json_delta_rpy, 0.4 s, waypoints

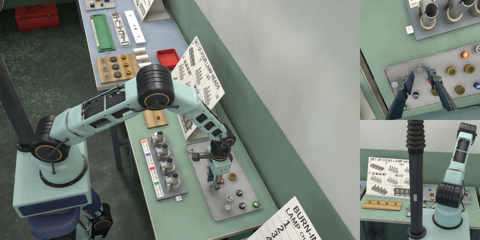R 547 -47 62, -1 0 -100, -4 100 0, 40. Base. Camera 203 -697 1182, 20 65 -73, 97 -25 4

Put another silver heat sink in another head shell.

{"arm": {"position": {"x": -0.1, "y": -0.1, "z": -19.6}}}
